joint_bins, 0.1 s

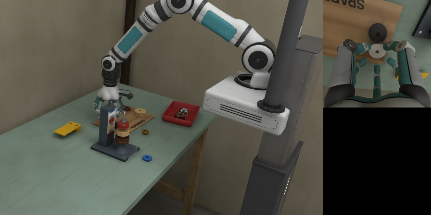R joints -12 58 86 0 36 -37, 638 125 54, 0 0 -100, 65 76 0, 58, tips 0 -37 146, 35 -11 147, 22 30 147, -22 30 147, -35 -11 147. Torso joints 788. Camera -269 1315 789, 43 -80 -41, -85 -52 12

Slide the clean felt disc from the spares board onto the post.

128 128 128 128 128 128 94 128 128 128 128 128 128 128 128 128 128 128 128 128 128 128 128
